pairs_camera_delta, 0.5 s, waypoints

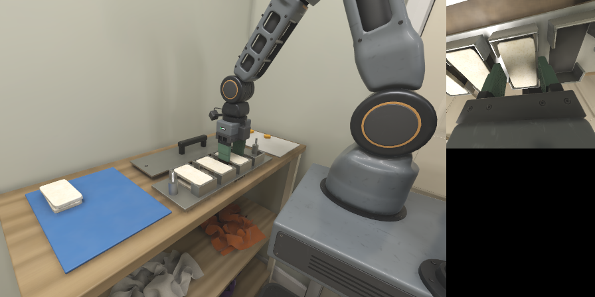R 25 14 628, -7 92 39, 65 -25 72, 56. Base. Camera 1164, 7 -92 -38

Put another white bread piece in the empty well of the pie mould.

position x=-64 y=-33 z=-57 rotation rx=+0.4 ry=-1.0 rz=-0.2 grip=+5 | base forward=+0 left=+0 turn_left=+0.0
